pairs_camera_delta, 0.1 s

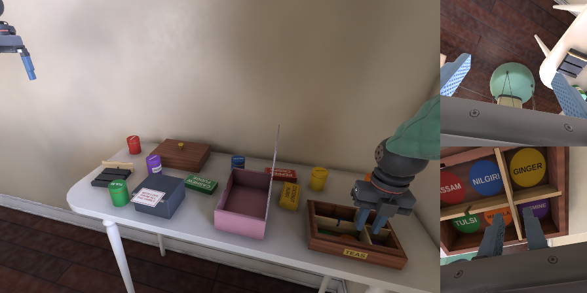R 373 202 565, -2 88 48, 96 14 -22, 26. L -686 -235 741, -2 88 47, 100 1 2, 110. Base. Camera 505, 1 -88 -47

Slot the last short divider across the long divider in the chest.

R: position x=+0 y=-9 z=-5 | L: position x=+0 y=+0 z=+0 | base forward=+0 left=+0 turn_left=+0.0
